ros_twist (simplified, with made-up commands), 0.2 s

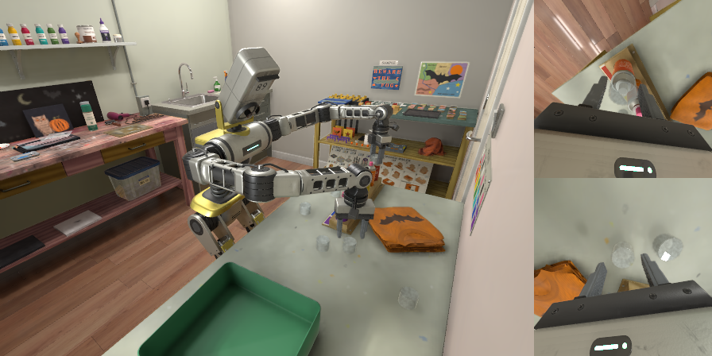R 534 -57 66, 0 0 -100, -88 -47 0, 61. L 480 428 138, 0 -1 -100, 68 -73 0, 54. Base. Camera 718 -777 632, -51 73 -45, 83 56 -4

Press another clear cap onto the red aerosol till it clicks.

right_twist: {linear: {x: 0.000, y: 0.000, z: 0.000}, angular: {x: 0.00, y: 0.00, z: 0.00}}
right_gripper: {position: 0.061}
left_twist: {linear: {x: -0.001, y: 0.000, z: 0.065}, angular: {x: 0.00, y: 0.00, z: 0.00}}
left_gripper: {position: 0.054}
cmd_vel: {linear: {x: 0.000, y: 0.000}, angular: {z: 0.00}}
